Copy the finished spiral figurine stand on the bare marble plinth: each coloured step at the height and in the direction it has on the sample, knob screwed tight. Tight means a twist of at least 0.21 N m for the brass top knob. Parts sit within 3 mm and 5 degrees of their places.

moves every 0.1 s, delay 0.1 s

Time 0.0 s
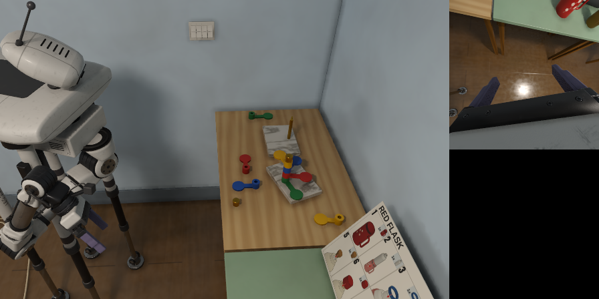C541 R415711400556581484527463411110e335740418

hold
R500497500
R500491500e500491500
R500483500e500482500
R500476500e500476499
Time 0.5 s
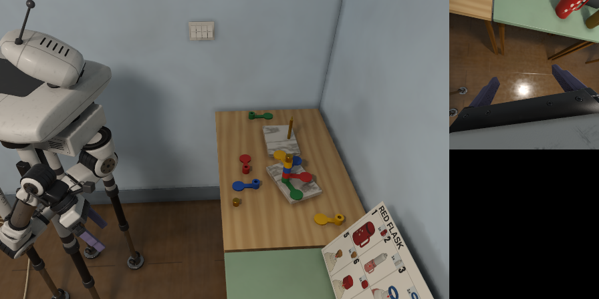C541 R415708400556581484527463411110e335739417

R500476500e500477499
R500477500e501478499
R500479500e500479500
R500480500e500480500
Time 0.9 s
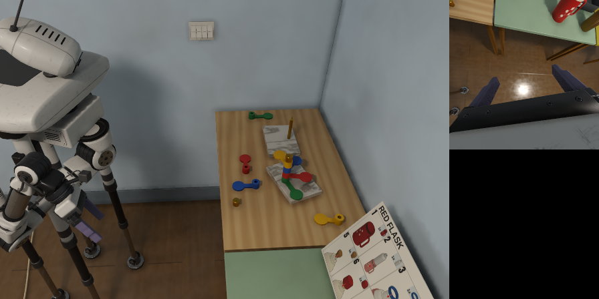C541 R415698400556581484527463411110e335729417

R500484500e500483501
R500491500e500491502
hold
hold
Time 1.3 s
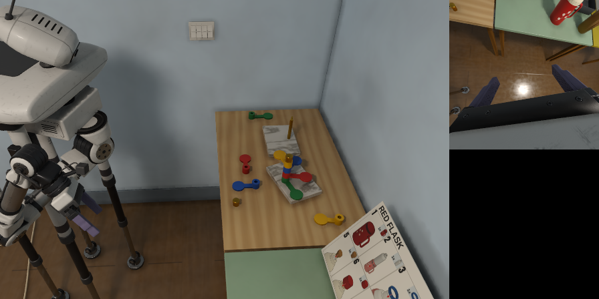C541 R415693400556581484527463411110e335722418

hold
hold
hold
R501499500
R503499498498499500500
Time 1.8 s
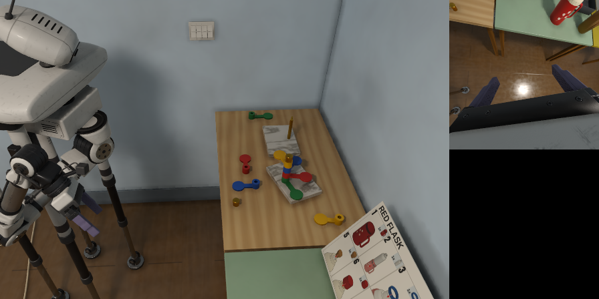C541 R415693400556581484527463411110e335722418

R508499495495499499500
R513498492493498498500e501499499
R517496489490497497500e503498498
R520494486487497497500e504498497
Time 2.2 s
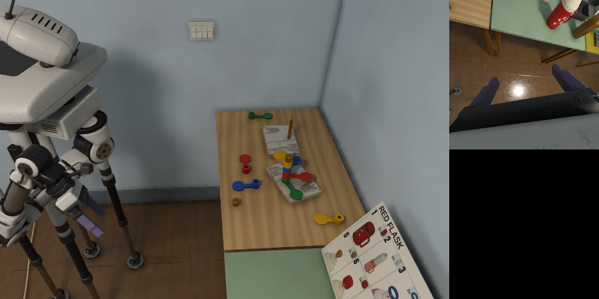C541 R420692397559578478529454416110e336722417

R525493484484496497500e506500495
R528491483480494497500e507499495
R532488482476493497500e507499495
R535485482473492497500e507497495
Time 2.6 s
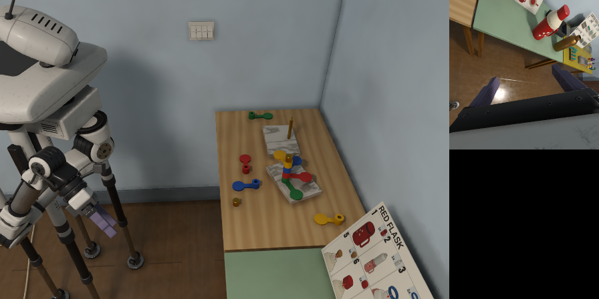C541 R430689391563569465532435431110e339721415

R537481483469491498500e508498494
R539477486465490498500e510499494
R541472491462490499500e513500492
R542468497458489500500e514498492
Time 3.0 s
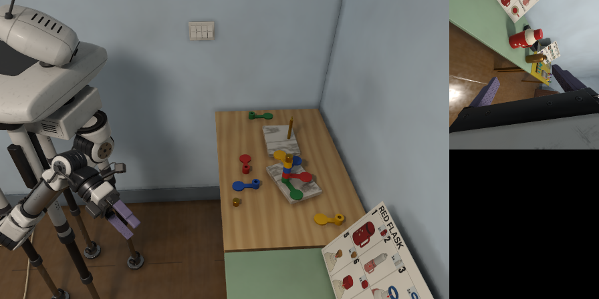C541 R446681384571547447537412471110e342720413

R543464505454488501500e515499492
R543462515450488502500e514498493
R543460527447488502500e515498493
R541460540444489502500e515497493
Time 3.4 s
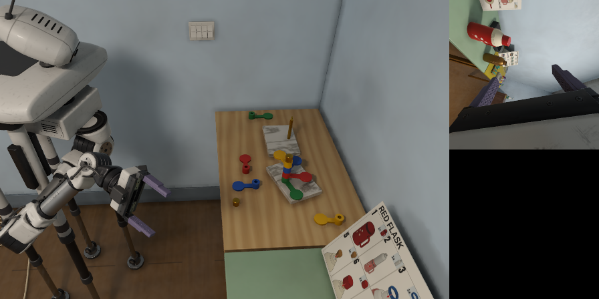C541 R464666387580510441539416538110e349718409

R538461553442489501500e516498493
R535463565440489500500e517499492
R529467575438490498500e518496493
R523473585437491495500e518494493
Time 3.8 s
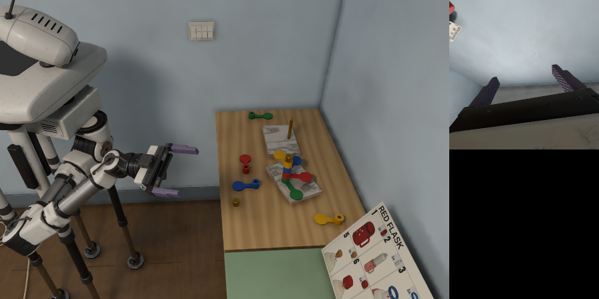C541 R479650410588469464529475592110e355717406

R517480591437491492500e519492493
R511489593438490490500e519490493
R506500592439490490500e518486493
R503513587440490490500e520484494
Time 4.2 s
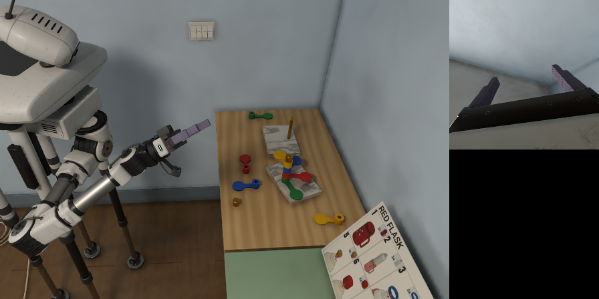C541 R486642447585449514520556580110e363712403

R501526578441490490500
R502538565443490491500
R503547552445491492500
R504554538447492494500e518482496
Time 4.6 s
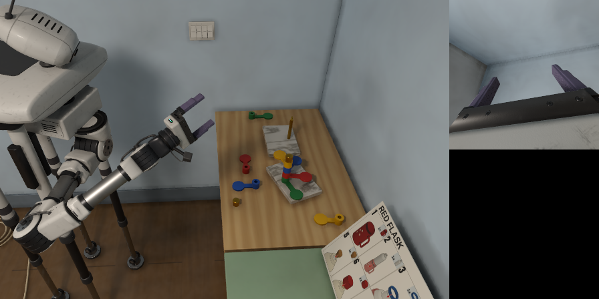C541 R487654478574471561525596515110e370705400

R506557524449494495500e520490497
R509557509452495497500e519487498
R510554498454496498500e517482499
R510549489457497499500e515483499
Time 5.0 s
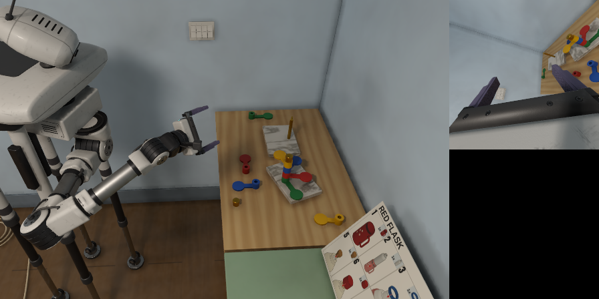C541 R490677487568516572533581451110e378698399

R510544481460498499500e514485500
R510537475464499500500e511486500
R509530473468500500500e511488501
R508523472471501501500e510488501
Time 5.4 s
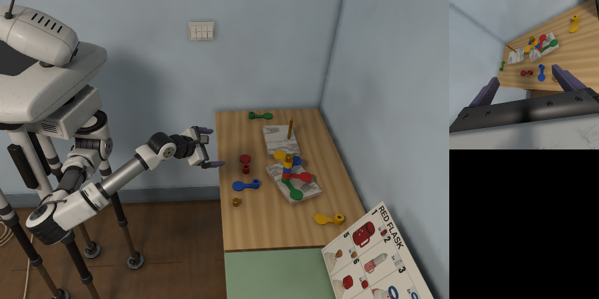C541 R495696477567554551535537414110e385691399

R507517474475502501500e509489501
R506512476479502501500e508488502
R505508479483501501500e506492501
R504506483486501501500e504494500
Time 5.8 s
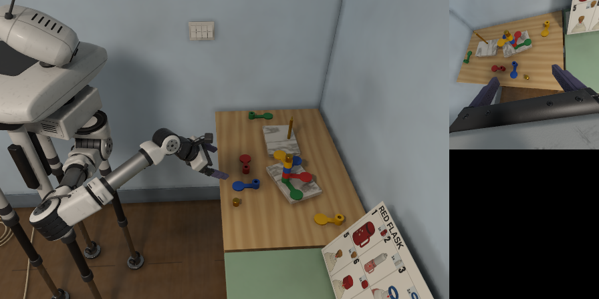C541 R498701468567567532533511406110e387688400

R503504488490501500500e504495501
R502502493494501500500e502497500
hold
hold
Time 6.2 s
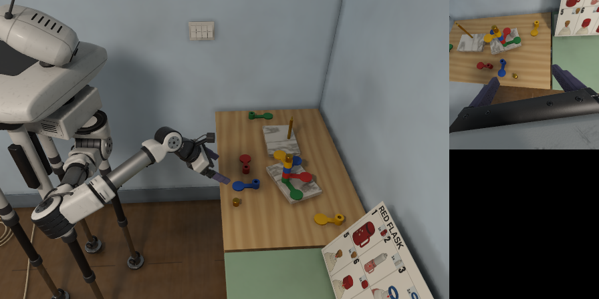C541 R499703464567571523532500405110e389686400

hold
B501502502
B506507509
R500500500 B514515520
B521524532
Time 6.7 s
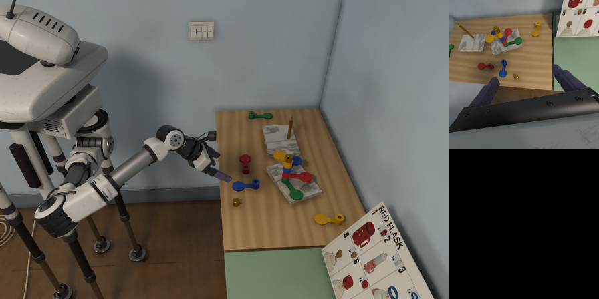C541 R501702468567570524534500406110e391686401

B527531542
B531536548
B534540552
B534541554
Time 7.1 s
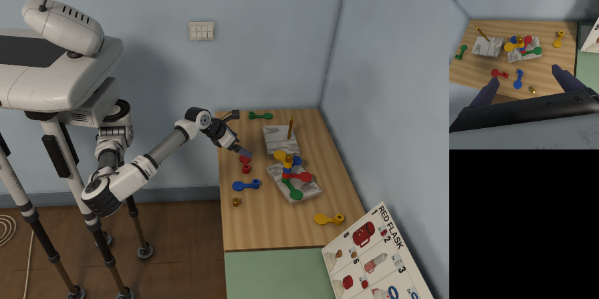C541 R522703505563571533547500412110e424686424

B534540553
B531537549
B527532542
B521525534
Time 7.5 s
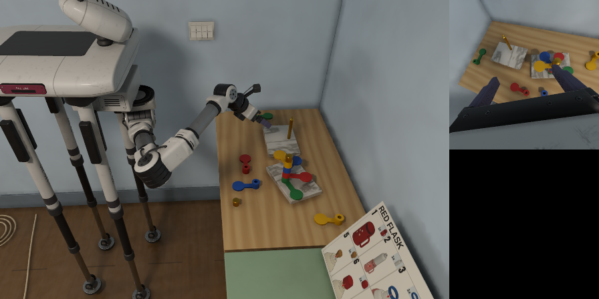C541 R536703541558571541558500418110e446686445

B515517523
B507508512
hold
hold
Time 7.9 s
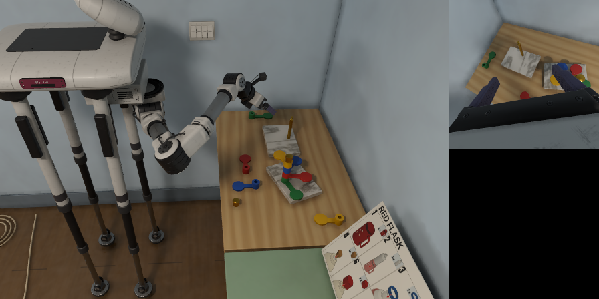C541 R540703558555571544563500422110e459686460

hold
hold
hold
hold
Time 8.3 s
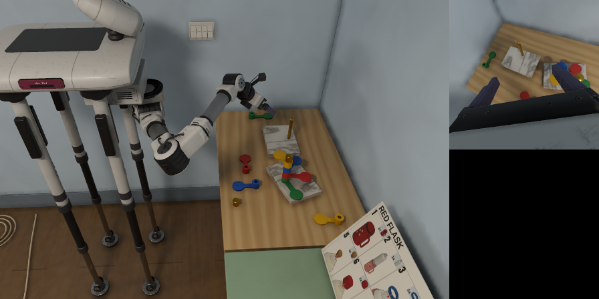C541 R540703557555571544562500422110e459686459

R499508512500500500460
R497517525500500501460
R496525537499501501460
R496529543
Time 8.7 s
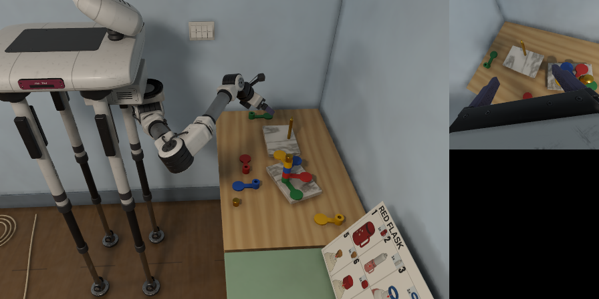C541 R539709566555571544562500422107e465685462

R495531546499501500460
R495531547499500500469
R495531547
R495531547500501501500
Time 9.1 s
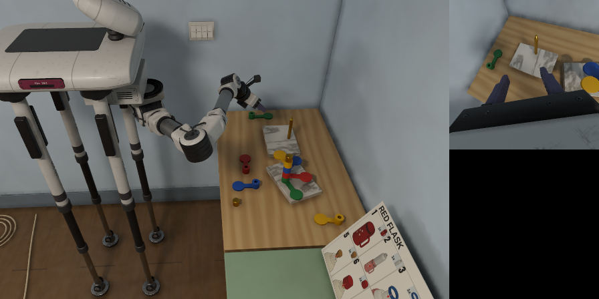C541 R537720583554572543562500421062e477683470

R494531547
R495531547
R495531547499500500500
R495531547
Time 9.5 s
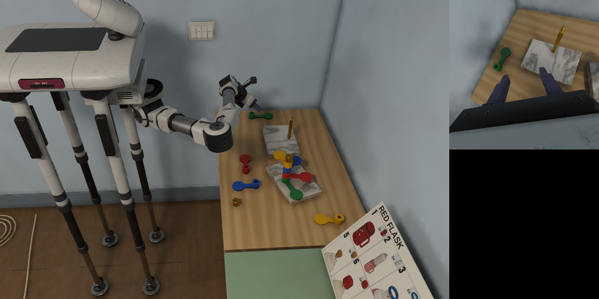C541 R535734603554573542561500421062e495687486

R494531548499501501500
R495531547
R495531547
R495530545500500500500
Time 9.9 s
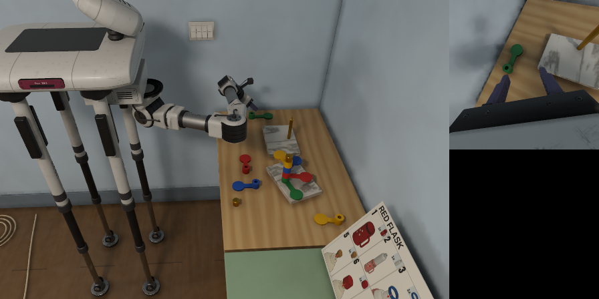C541 R533747623553575540560500420062e508694507

R496526539e513514544
R496520531499501501500
R498513521
R498508513
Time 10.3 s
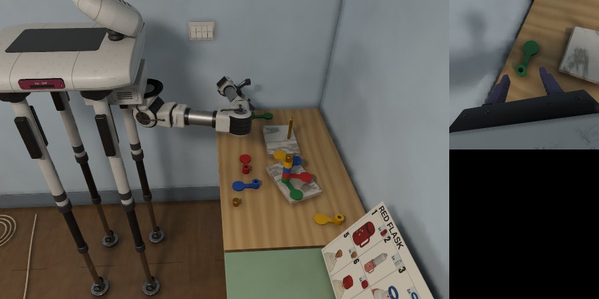C541 R531758639553576539560500420062e514700526

R499504506
hold
hold
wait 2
R508512507500499500500
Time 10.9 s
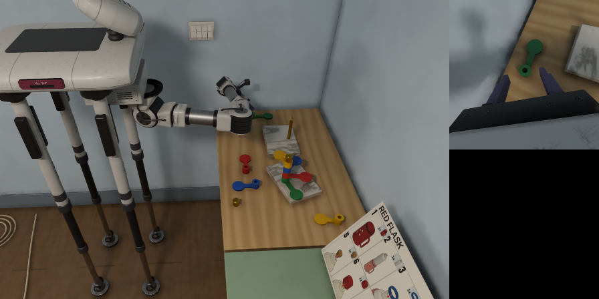C541 R530759641553576539560500420062e515702530

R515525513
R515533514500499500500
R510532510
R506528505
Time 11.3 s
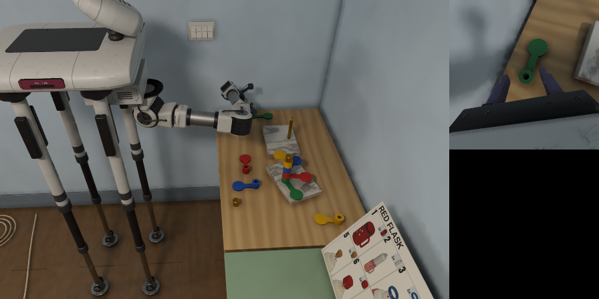C541 R535769645552576539561500420062e515707533

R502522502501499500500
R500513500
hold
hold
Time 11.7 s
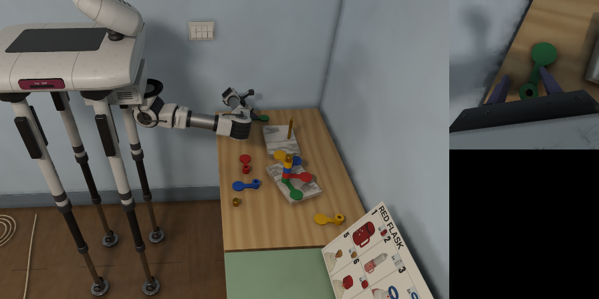C541 R536777646552575540561500421062e514713535

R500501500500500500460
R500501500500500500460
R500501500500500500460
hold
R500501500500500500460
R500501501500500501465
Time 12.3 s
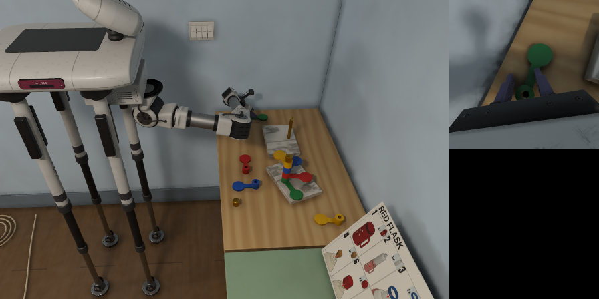C541 R536777646552575540561500421035e514713534

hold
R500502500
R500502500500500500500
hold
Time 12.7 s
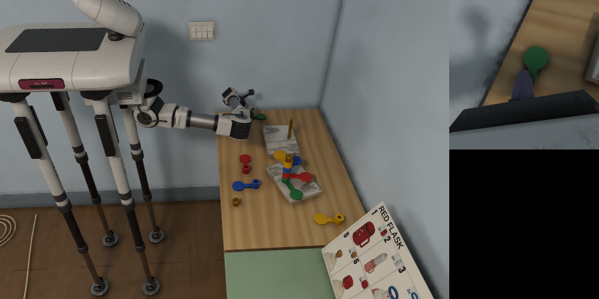C541 R536777646552575540561500421000e514713535

hold
R499488499500500500540e501490500
R497475498500499500540e502480497
R489468493500498500540e501480491
R480472487499496501540e500482483
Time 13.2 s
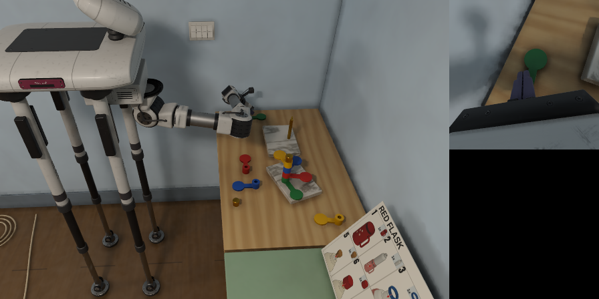C541 R536772646552575541562500421007e515709534

R475478482499495501540
R474483481500494500500
R478488485500495500500
R484492489
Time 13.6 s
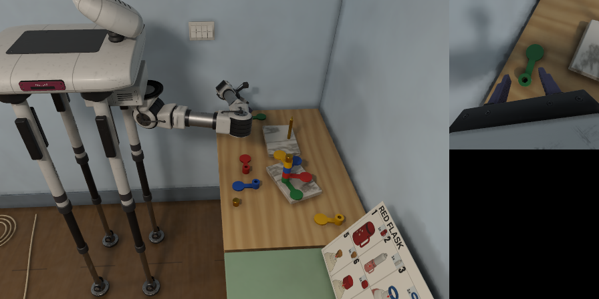C541 R525761638548576544567500426062e514703524

R492497494
R497499498500499500500
hold
hold
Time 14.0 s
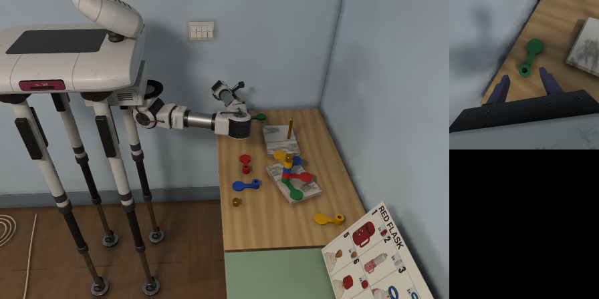C541 R522760636548576545569500427062e513702523

R507513508
R513525514
R514532515
R510531511
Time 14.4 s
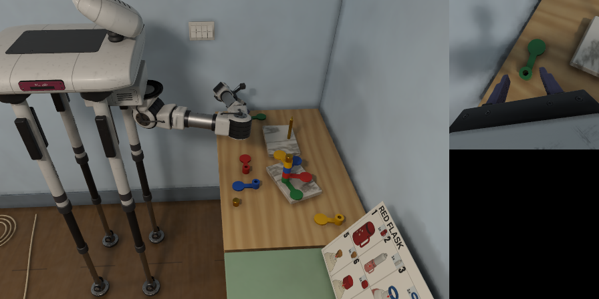C541 R524765639547576545569500428062e514705525

R505527505
R501521502500500500500e499512504
R500512500e500503503
Re500501502
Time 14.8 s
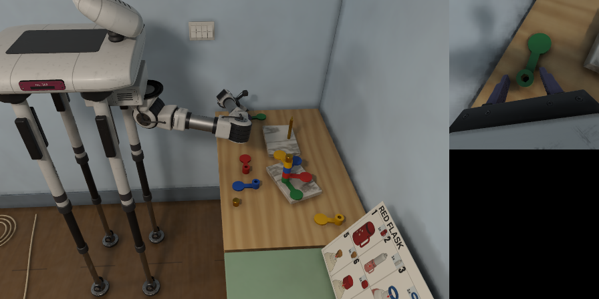C541 R527777642547576545569500428062e514712529

hold
hold
R500500500500500500460
R500500500500500500460
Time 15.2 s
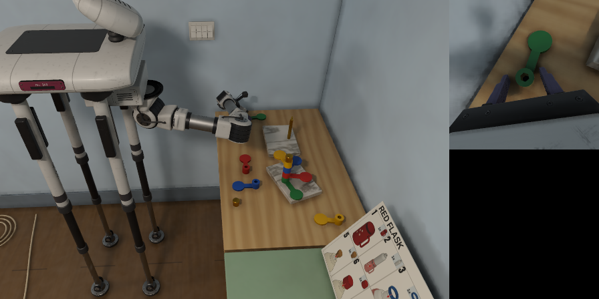C541 R527777642547576545569500428062e514713529

R500500500500500500460
R500500500500500500460
R500500500500500500461
hold
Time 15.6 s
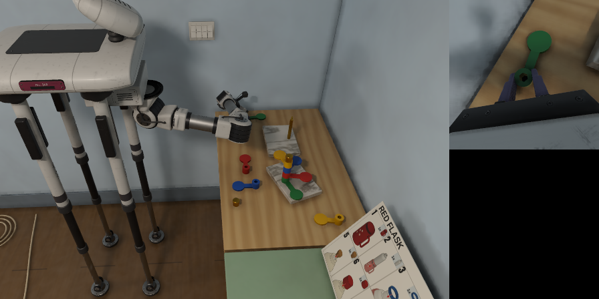C541 R527777642547576545569500428030e514713529

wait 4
R502485498500498500500
R504469495500495500500
R509459487500487501500
R513458480500479501500
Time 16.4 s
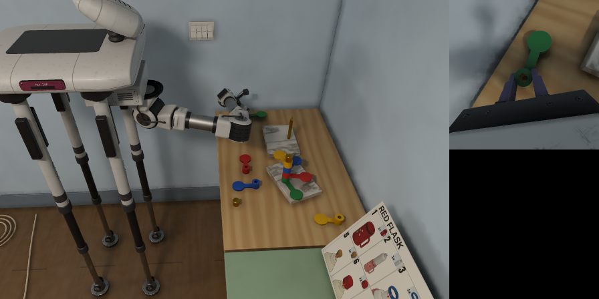C541 R528769641545576547573500431030e513705523

R516457475500475501500e486449458
R516457474499475501500e483449463
R517460474500475501500
R517464473500475501500
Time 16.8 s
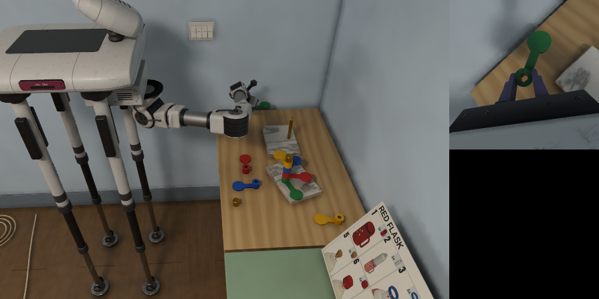C541 R535751630526577559592500460030e507686506

R520468469501474501500e488519470
R522471465501472501500e493537477
R524478461501471501500
R525483459500471501500
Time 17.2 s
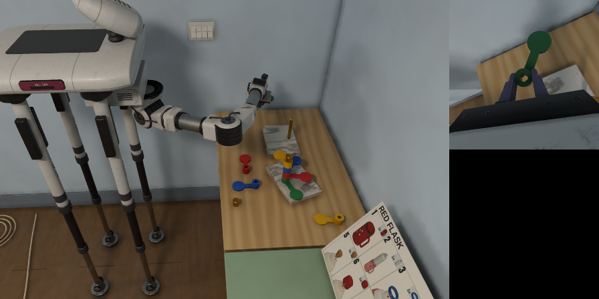C541 R543739619506576565600500491030e504693498

R526489456500472501500
R527494455500473501500
R527498456500476501500
R525500460500478501500
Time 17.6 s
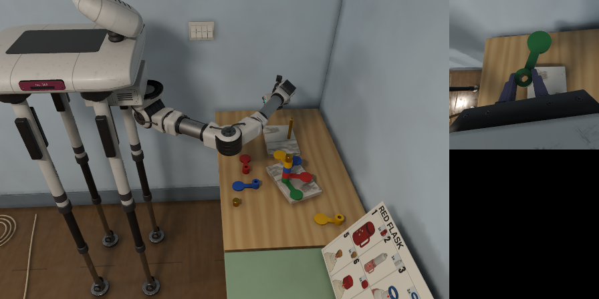C541 R554734601481576562595500530030e504701498

R520501467500482501500
R514501476499487500500
R508501487499492500500
R503501495
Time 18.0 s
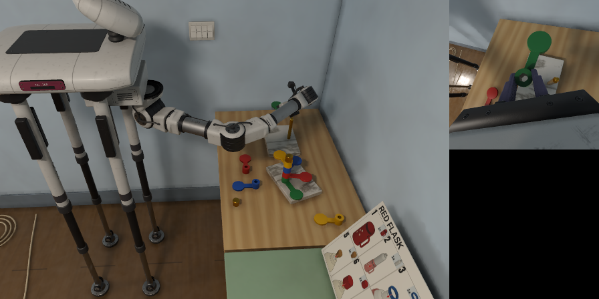C541 R562734587465575555584500554030e508702505

hold
hold
hold
hold
R510500506
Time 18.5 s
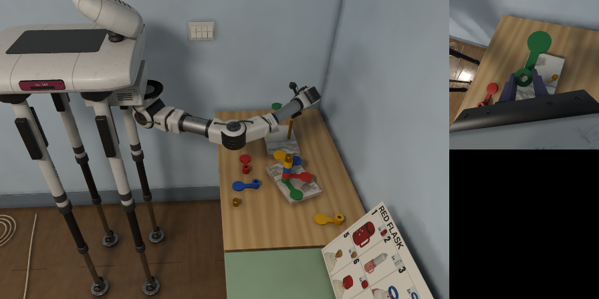C541 R563734586463576554583500556030e508701507

R520501512
R525501517500501500500
R526502517
R523501514
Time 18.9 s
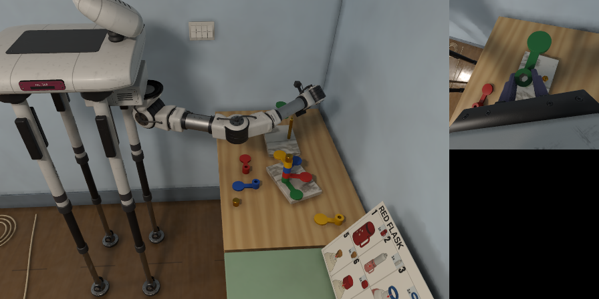C541 R570735590463576554583501556030e512700516

R519503512
R512507507
R506510504
R502513501
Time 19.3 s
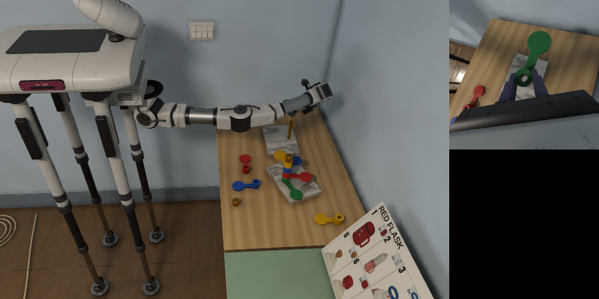C541 R577736595463576554583501556030e515699531

R500514500
R500514499
R500513500
R500516500
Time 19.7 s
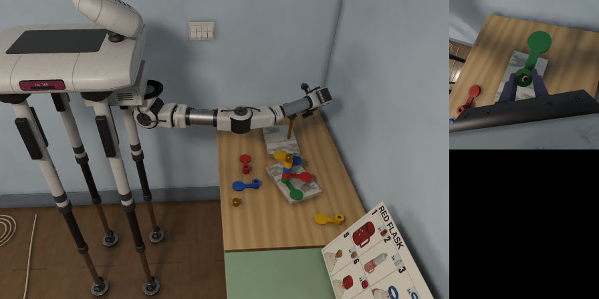C541 R578742595464576554583500555030e515702531

R500520500
R500526500
R500531500
R500535500
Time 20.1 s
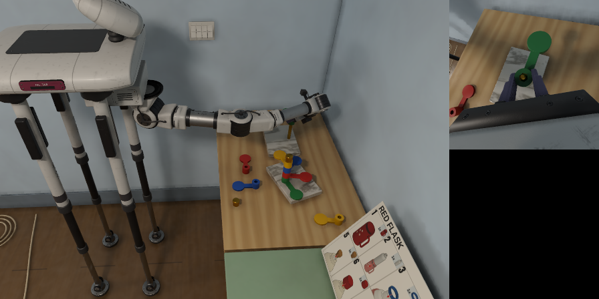C541 R578750595464576554583500556030e515706531

R500536500
R500533500
R500527500
R500520500
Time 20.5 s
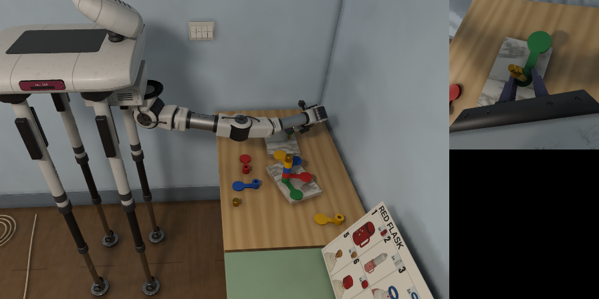C541 R578765595464576554583500556030e514713533

R500514500
R500508500
R500504500
hold
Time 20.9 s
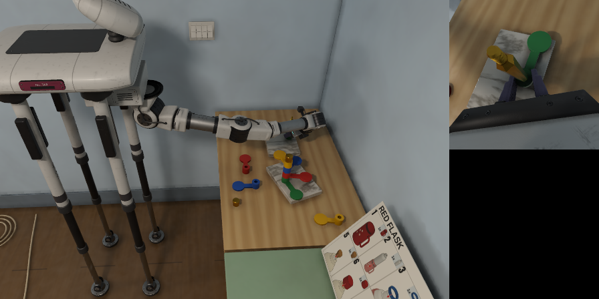C541 R578771595464576554583500555030e514716535

hold
hold
R500500500500500500532
hold
hold
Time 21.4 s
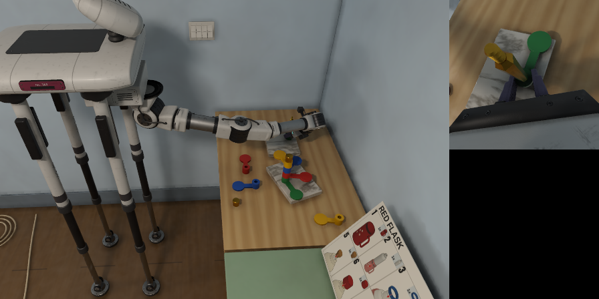C541 R578772595464576554583500555032e514716535

hold
hold
hold
R504494494
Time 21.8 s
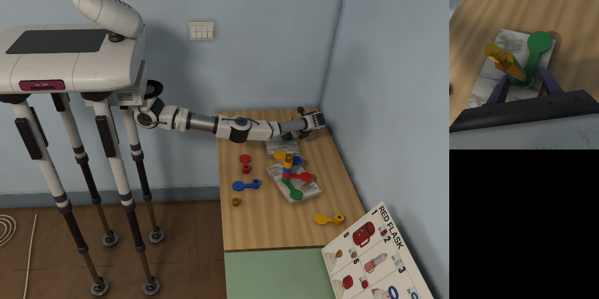C541 R578772595464576554583500555062e514716535

R511484483
R513479478500504500500
R506481481499510500500
R500484483499515500500
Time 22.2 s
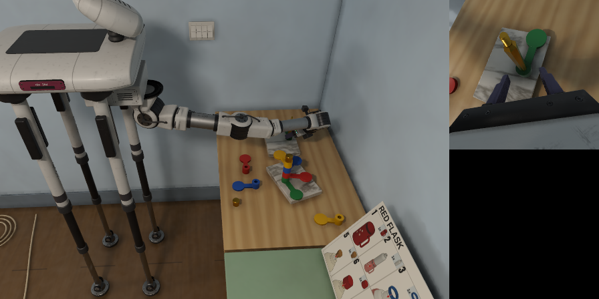C541 R582765588466576555585500552062e515713536

R496485485499518499500
R491488488499522499500
R486490491499526500500e475497436
R484490490499529500500e472493440
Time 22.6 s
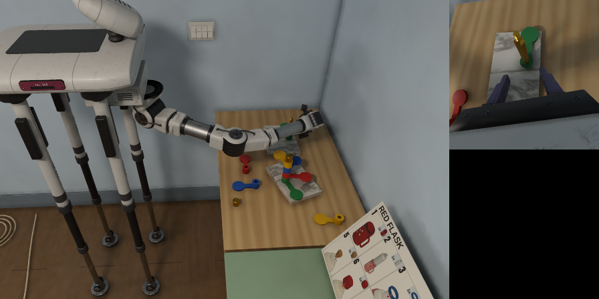C541 R578759582487577562598500521062e506713504

R483490490499531500500
R483491489499531500500
R482492489499531500500
R482493488499531500500
